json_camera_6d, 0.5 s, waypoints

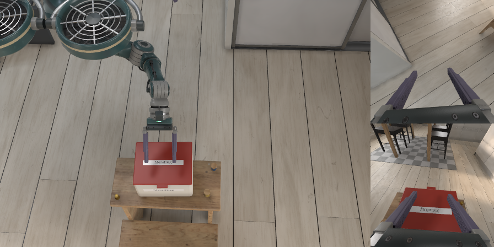R -82 118 1338, 1 99 12, -100 0 5, 80. L -26 -612 1912, 48 67 57, -50 74 -45, 80. Camera 1906, -4 -49 -87
{"right": {"position": [-0.082, 0.118, 1.338], "rotation": [-0.047, 0.117, -0.992, -0.999, 0.003, 0.047], "gripper": 0.080}, "left": {"position": [-0.026, -0.612, 1.912], "rotation": [0.725, 0.066, -0.686, -0.497, 0.739, -0.454], "gripper": 0.080}}

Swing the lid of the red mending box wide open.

{"right": {"position": [-0.078, 0.202, 1.345], "rotation": [-0.039, -0.020, -0.999, -0.999, 0.009, 0.039], "gripper": 0.053}, "left": {"position": [-0.026, -0.612, 1.912], "rotation": [0.725, 0.067, -0.686, -0.497, 0.739, -0.454], "gripper": 0.080}}
